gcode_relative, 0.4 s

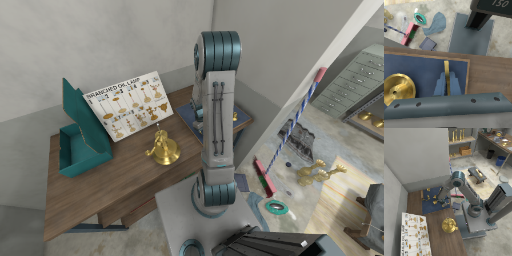R 365 -146 32, -32 -10 -94, -30 95 0, 7. Base. Head -25 52. Camera -8 118 679, 56 -26 -79, -42 -91 0

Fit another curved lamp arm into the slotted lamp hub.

G91 G1 X2.4 Y12.1 Z41.2 A0.0 B0.0 C0.0 S0.0
